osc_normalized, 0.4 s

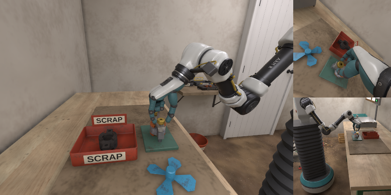R 514 -364 109, 0 0 -100, 92 -39 0, 17, tips 15 24 124, 15 69 125, 7 44 66, -10 42 58, -22 40 52. Base. Camera 759 -69 307, -51 -80 -31, -85 53 2

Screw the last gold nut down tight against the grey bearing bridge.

[0.006, 0.108, -0.006, 0.000, 0.000, 0.000, 0.63, 0.000, 0.000, 0.000, 0.000, 0.000, 0.000, -0.002, -0.006, 0.028, 0.001, -0.010, 0.026, -0.003, -0.005, 0.023, 0.000, 0.000, 0.000]
